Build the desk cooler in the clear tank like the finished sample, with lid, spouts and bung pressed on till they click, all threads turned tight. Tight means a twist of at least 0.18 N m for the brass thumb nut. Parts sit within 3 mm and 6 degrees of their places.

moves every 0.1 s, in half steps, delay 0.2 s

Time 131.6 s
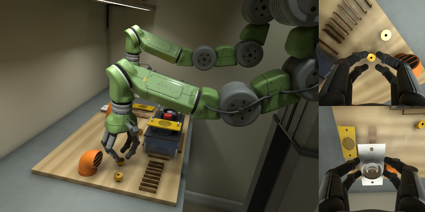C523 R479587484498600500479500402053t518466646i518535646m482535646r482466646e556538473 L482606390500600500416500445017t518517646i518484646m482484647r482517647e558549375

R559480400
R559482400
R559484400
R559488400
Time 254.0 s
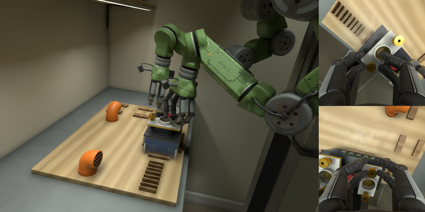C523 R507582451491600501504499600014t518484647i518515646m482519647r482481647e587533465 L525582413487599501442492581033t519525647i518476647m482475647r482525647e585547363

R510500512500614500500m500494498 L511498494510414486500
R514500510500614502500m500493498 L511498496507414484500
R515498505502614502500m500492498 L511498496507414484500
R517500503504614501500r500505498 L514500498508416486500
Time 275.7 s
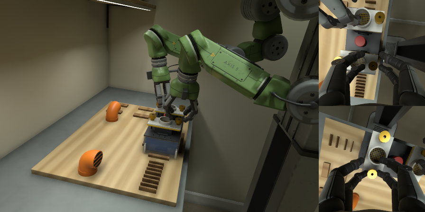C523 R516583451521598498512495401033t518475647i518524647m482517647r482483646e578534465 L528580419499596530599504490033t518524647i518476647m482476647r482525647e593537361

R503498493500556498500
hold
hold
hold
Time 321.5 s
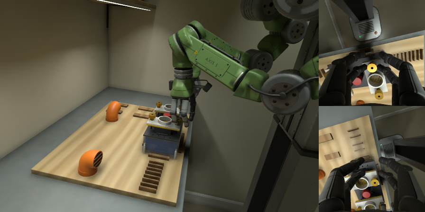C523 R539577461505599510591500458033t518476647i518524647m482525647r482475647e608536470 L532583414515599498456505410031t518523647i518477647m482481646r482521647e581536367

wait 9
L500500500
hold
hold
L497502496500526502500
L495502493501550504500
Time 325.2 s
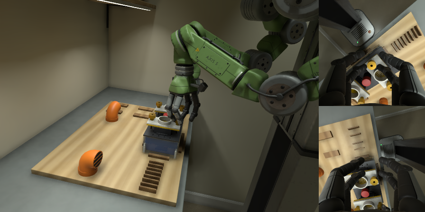C523 R539578459505599511593500463033t518476647i518524647m482525647r482475647e608537470 L530579412509599493422503438033t518524647i518476647m482480647r482521647e581536368

R494508479502480500500 L462492505502418502500
R492508479502482500500 L460496505502416500500
R492508479500482500500 L461498507500414500500
R494508479500480500500 L463500507500414500500
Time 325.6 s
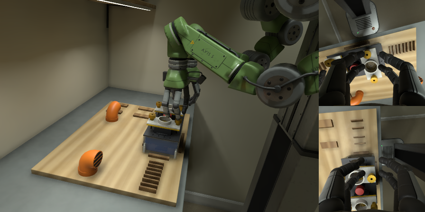C523 R537580455503599513598500478033t518476647i518524647m482525647r482475647e605538470 L523576413510600499469502405033t518525647i518476647m482475647r482524646e576533371

R496506478500482500500 L463502507502416498500
R499504486500490500500 L462504505502416498500
L462504505501416496500
Rr500499500 L462506505501416494500
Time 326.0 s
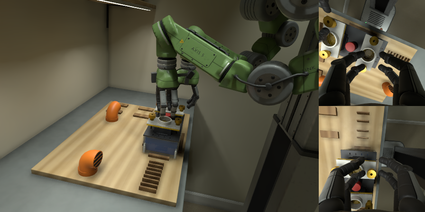C523 R535581451502599513599499490033t518476647i518524647m482525647r482476647e603539470 L515576415510599505523502403033t518525647i518476647m482475647r482525646e573533373

L466506504501424494500
L478502504501452496500
hold
L502500500
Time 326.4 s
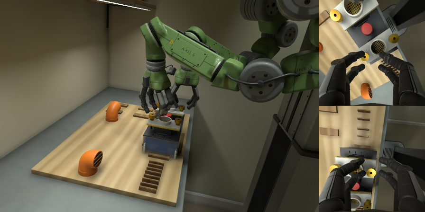C523 R535582450502599513600499491033t518476647i518524647m482525647r482476646e603539470 L507577416510599511574500433033t518525647i518476647m482475647r482525646e568532375

Rr500498501 L504500499500500502500
hold
Rr500498501 L502498500
hold
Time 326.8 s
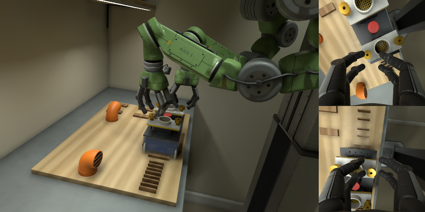C523 R535582450502599513600499491033t518476647i518524647m482525647r482476646e603539470 L506578416509599512579500439033t518525647i518476647m482475647r482525646e568532375

hold
R498500502502498502500t500505500i500495500m500495500r500504500 L501500506498482500500
R496500503r500505500 L498502511496462499500
R498500500502500502500t500505500i500495500m500495500r500505500 L498502513496454499500
R500500500t500505500i500495500m500495500r500505500 L499502514496454501500
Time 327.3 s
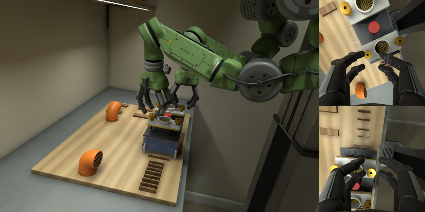C523 R535582450501599514600500492030t518477647i518523647m482524647r482477647e603539470 L506578417509599512582500443033t518525647i518476647m482475647r482525646e568532375

R502500500500502500500t500502499i500497499m500497499r500503499 L499502514496454503500
R502500500500504500500t500504498i500493497m500492497r500508497 L498502513496454501500
R504500499500512500500t500507497i500488495m500486495r500513495 L498504513496452501500
R506500499498524500500t500508497i500487495m500484494r500516494 L499506514498452502500
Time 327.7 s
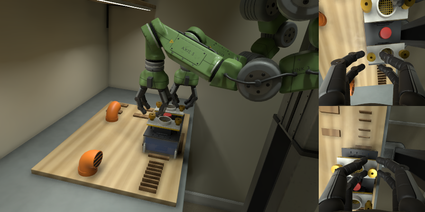C523 R535582450501599514600500491018t518483646i518517647m482520647r482481647e603539470 L505578420505599511596499473033t518525647i518476647m482475647r482525646e568532376

R508500499496552501500 L499506514498454502500
R512502498496578503500i500496499 L500508512498456502500
R511504494496592501500 L500512510500462502500
R511504492498588498500 L499514508500470502500
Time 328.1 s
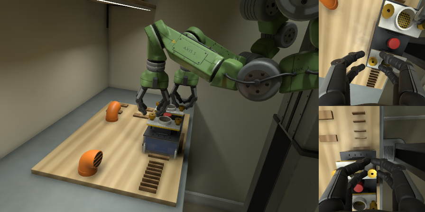C523 R536582450504599513596500472000t518491643i518505641m482519646r482482646e602540470 L504580422500600510600499507033t518525647i518476647m482475647r482525646e568532376

R507504495500556498500 L499510504500482500500
R504502497500522498500
R502502500i500499499
hold
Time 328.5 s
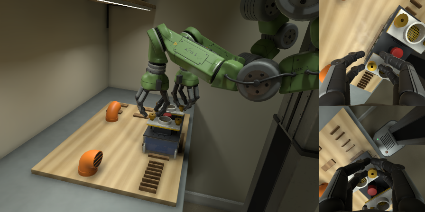C523 R538582449509599507566500425000t518491643i518505642m482518646r482484645e602540469 L504582424497600509596500529033t518525647i518476647m482475647r482524646e569532377

hold
Rr500513495 Lr500501501
Rt500505498i500494497m500480492r500518492
Rt500506497i500492496m500478490r500520491
Rt500503499i500496499m500481493r500516494 Lr500502501
Rt500492504i500512506m500497501r500500502
hold
Ri500510504m500496501r500500502
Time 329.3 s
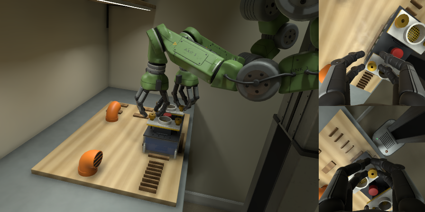C523 R538583449510599507564499423000t518491643i518505642m482518646r482484645e602540469 L504582424498600509595500530033t518525647i518476647m482475647r482524647e568532377

Rm500495500
Rm500482494r500521491 Lr500503501
Rm500474488r500526488 Lr500503500
hold
Rr500523489
Lr500503501
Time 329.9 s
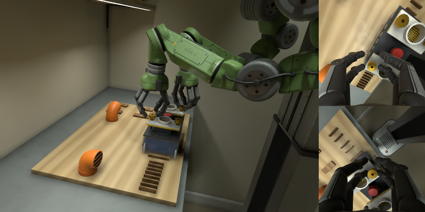C523 R538583449510599507565499424016t518484647i518516647m482518648r482484647e602540469 L504582424498600509595500530033t518525647i518476647m482475647r482524646e568532377

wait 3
Lr500504501
hold
hold
R506500497498534498500
R509500492497568496500
R508500488497584496500
R506500489497586496500
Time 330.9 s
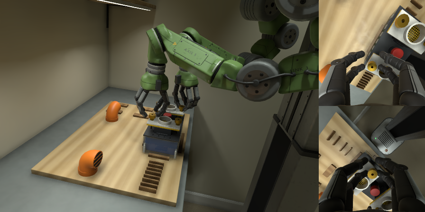C523 R538583449512599504552497414016t518484647i518516647m482518647r482484647e602540469 L504582424498600509596500530033t518525647i518476647m482475647r482524646e568532377

R504500489497588496500 Lr500504501
R502500487497588496500
R500498488497586494500
R498498488497586494500
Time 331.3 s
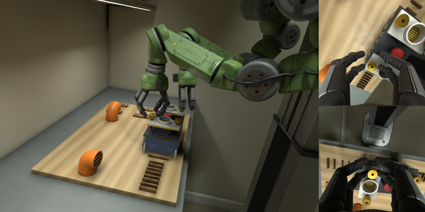C523 R539583446514599494492495400016t518484647i518516647m482518647r482484646e602540469 L504582424498600509596500530033t518525647i518476647m482475647r482524646e568532377

R496500491499588496500
R494498491499588496500e508520501
R493498493497586496500 Lr500505501
R493498495497582496500e513508502
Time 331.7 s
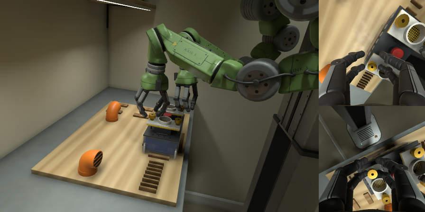C523 R538583443510598485435495424016t518484647i518516647m482518647r482484646e603544469 L504582424498600509596500530033t518525647i518476647m482475647r482524646e568532377

R495498497498552498500
R498500500500520500500
R500500502500504500500
hold
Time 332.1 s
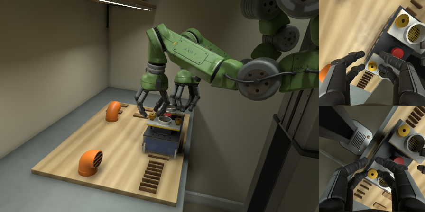C523 R536583442504598480408496461016t518484647i518516647m482518647r482484646e605547469 L504582424497600509596500530033t518525647i518476647m482475647r482525646e568532377

Rm500481492r500518493 Lr500504502
Rm500493498r500506498
Rm500501500r500499500
Rt500498500i500502500m500501500r500499500
R502500500t500497500i500503500m500501500r500499500
Rt500497500i500504500m500502500r500498500
Rt500496500i500504500m500504500r500497500
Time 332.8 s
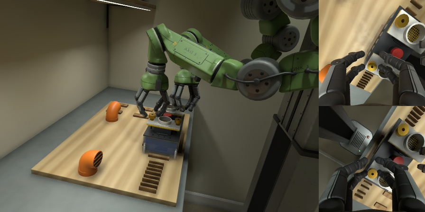C523 R536583442504598480408496461018t518483647i518517647m482520648r482482647e605547469 L504582424498600509596500530033t518525647i518476647m482475647r482524647e568532377

Lr500505501
Rm500504500
Rm500505500
hold
hold
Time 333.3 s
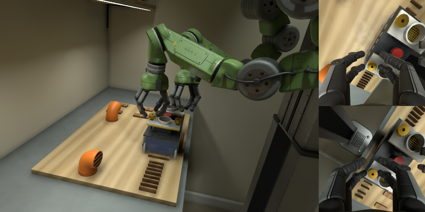C523 R536583442504598480408496462027t518478647i518521647m482522647r482479647e605547469 L504582424498600509596500530033t518525647i518476647m482475647r482524647e568532377

R500498500500494500500m500505501
R504500501500466502500
R509500504503434504500
R511502506503416504500m500502501 Lr500505500
R509500506503412504500m500497500
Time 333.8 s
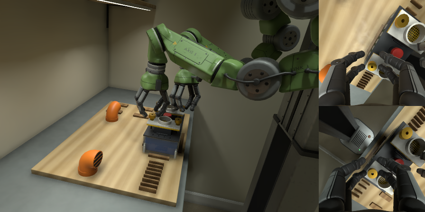C523 R537583443507598481415495447027t518478647i518521647m482525647r482479647e605546469 L504582424498600509596500530033t518525647i518476647m482475647r482524647e568532377

R508500509503412506500m500496499
R508498509501412506500m500496499e494484499
R506500511501414504500e492494499 Lr500504501e502504500
R502500512503414504500e492496499 Le500506500
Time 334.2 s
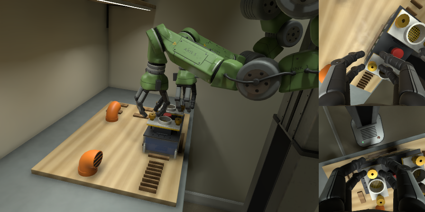C523 R538583445513599490464495407027t518478647i518521647m482523647r482479647e604538469 L504582424498600509596500530033t518525647i518476647m482475647r482525646e568532377

R502500510503412504500m500499500e494500501
R499500508503412504500e498500500 Lr500504502
R498500511503412504500e500502502
R497498509503418504500e503500504
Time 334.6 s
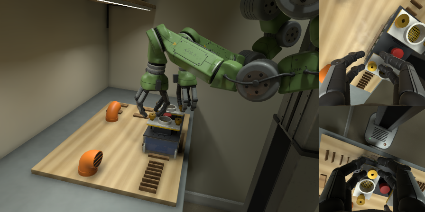C523 R539583447514599500526496404027t518478647i518521647m482522647r482479647e602538469 L504582424498600509596500530033t518525647i518476647m482475647r482525646e568533377

R499498504501448504500
R500498502500480502500
hold
Lr500505501
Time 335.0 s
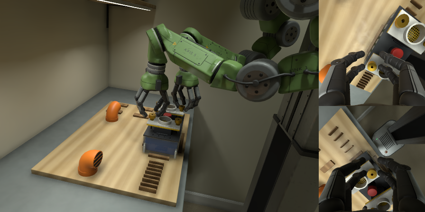C523 R538583449510599507567498426027t518478647i518521647m482521647r482479647e603538470 L504582424498600509596500530033t518525647i518476647m482475647r482524647e568533377

Rm500491500r500508500
Rm500477492r500523492
Rm500476490r500522492
Rm500474488r500525488
Rr500525488
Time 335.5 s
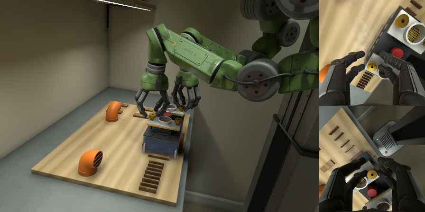C523 R538583449510599507567498426027t518478647i518521647m482518647r482483647e603538470 L504582424498600509596500530033t518525647i518476647m482475647r482524647e568533377

hold
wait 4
R503498495498538498500
R506496491497572496500
R504496491500558498500 Lr500506502
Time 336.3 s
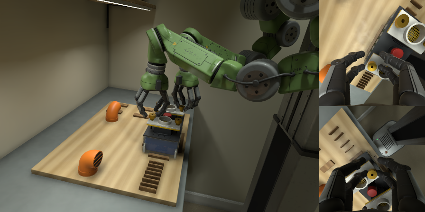C523 R538583449510599507565498424027t518478647i518521647m482518647r482483646e603538470 L504582424498600509596500530033t518525647i518476647m482475647r482524646e568533377

hold
hold
hold
R504498497498526498500
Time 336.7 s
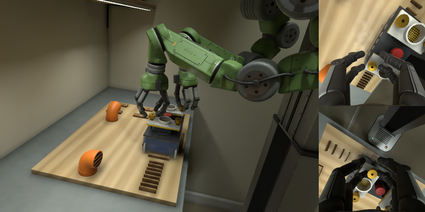C523 R538583448513599502538497407027t518478647i518521647m482517647r482484646e602539469 L504582424498600509596500530033t518525647i518476647m482475647r482524647e568533377

R503498493498546498500
R503498495500536500500
R502496498500514500500
hold
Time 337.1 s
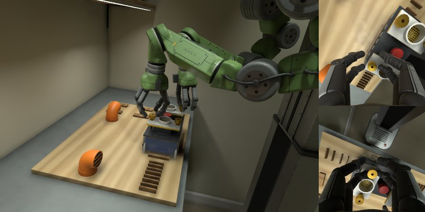C523 R539583447514599499519496402027t518478647i518521647m482518647r482484646e602540469 L504582424498600509596500530033t518525647i518476647m482475647r482524647e568533377

R502498500 Lr500506501
hold
R502498498500506500500
R501498494500540498500
R502496489498568498500
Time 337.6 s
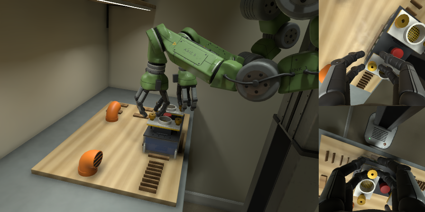C523 R539583447514599498516496401027t518478647i518521647m482518647r482484646e602540469 L504582424498600509596500530033t518525647i518476647m482475647r482525647e568533377

R503496491498554498500
hold
R502498500500504500500
R502498500
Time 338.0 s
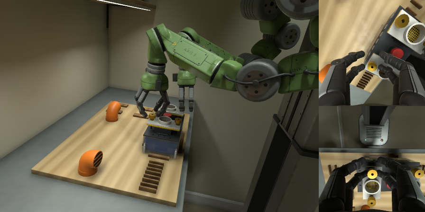C523 R539583445514599493483495402027t518478647i518521647m482518647r482484646e602541469 L504582424498600509596500530033t518525647i518476647m482475647r482525647e568533377

R502498498500508500500 Lr500505501
R499496494500540498500
R498496490500568498500
R499498492500554498500
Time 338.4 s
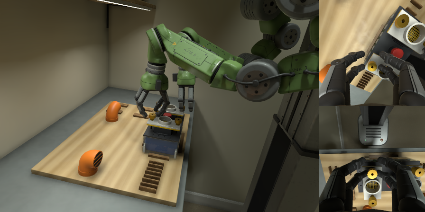C523 R539583445514599491471495404027t518478647i518521647m482518647r482484646e602541469 L504582424498600509596500530033t518525647i518476647m482475647r482524647e568533377

hold
hold
hold
R497496496498540500500
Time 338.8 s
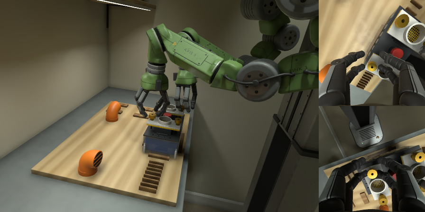C523 R538583444512598488450495414027t518478647i518521647m482518647r482484646e602543469 L504582424498600509596500530033t518525647i518476647m482475647r482524646e568533377

R495496493498574498500e510516500
R497496494500558498500e508506501 Lr500506501
R500498498
R500498498500504500500
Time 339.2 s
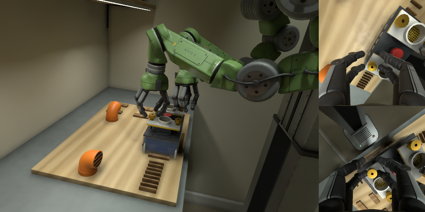C523 R537583443509598483426495433027t518478647i518521647m482518647r482484646e603545469 L504582424498600509596500530033t518525647i518476647m482475647r482524646e568533377

hold
R502498500500506500500
R498498498500534498500e506502501
R495496495498560498500e511506502 Lr500506502
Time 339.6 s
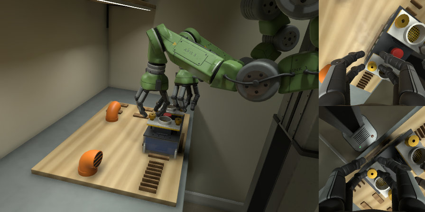C523 R537583443508598483423496437027t518478647i518521647m482517647r482483646e603545469 L504582424498600509596500530033t518525647i518476647m482475647r482524646e568533377

R497496496498548498500
hold
hold
hold
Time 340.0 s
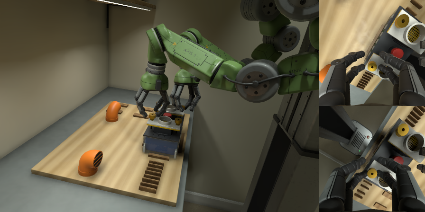C523 R536583442504598480408496462027t518478647i518521647m482518647r482483646e605546469 L504582424498600509596500530033t518525647i518476647m482475647r482525647e568533377

Rm500487495r500513495 Lr500505501
Rm500499500r500501500
Rt500499500i500501500m500501500r500499500
Rt500498500i500502500m500501500r500499500
R502500500t500498500i500502500m500501500r500499500
Rt500499500
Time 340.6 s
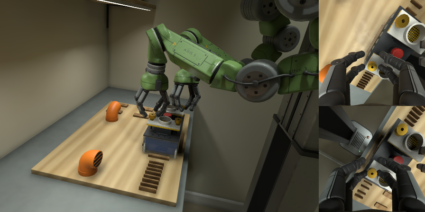C523 R536582442504598480408496462027t518478647i518521647m482519647r482481647e605546469 L504582424498600509596500530033t518525647i518476647m482475647r482525647e568533377

Rm500501499r500500499
Rt500501500
R504500499502482502500
R507500503503448504500
R511500504503424504500
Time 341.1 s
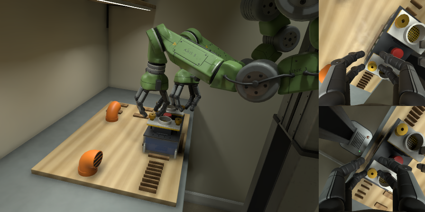C523 R536583442504598480408496461030t518477647i518523647m482520646r482480646e605546469 L504582424498600509596500530033t518525647i518476647m482475647r482525647e568533377

R511500506503414504500
R510498508501412504500
R508498509501412506500
R506500509503412506500
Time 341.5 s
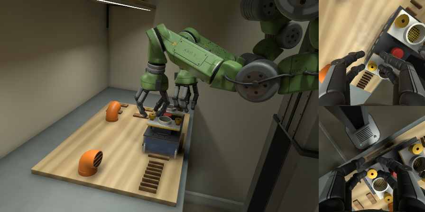C523 R538583444511598486442495419030t518477647i518523647m482521646r482480646e604541469 L504582424498600509596500530033t518525647i518476647m482475647r482525647e568533377

R504500509503414504500m500502500r500497500
R502500512503414504500
R500500510503412506500
R498500511503412506500
